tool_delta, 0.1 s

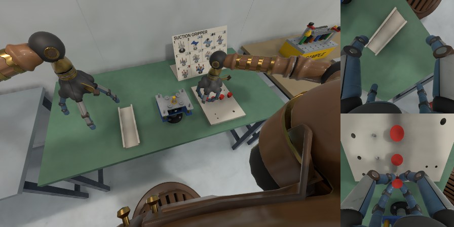R 224 702 580, 0 100 1, -47 1 -88, 19, tips 0 -19 176, 20 0 177, -1 20 176, -20 -1 176. L -354 524 390, 0 100 0, 30 0 -95, 195, tips 0 110 179, 110 0 179, 0 -110 179, -109 0 179. Camera 769, 0 83 55, 100 0 0

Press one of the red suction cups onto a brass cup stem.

R495503458500500500486t500521486i467500477m501468478r531501479 L500500500500500500500t500499500i499500500m500501500r500500500
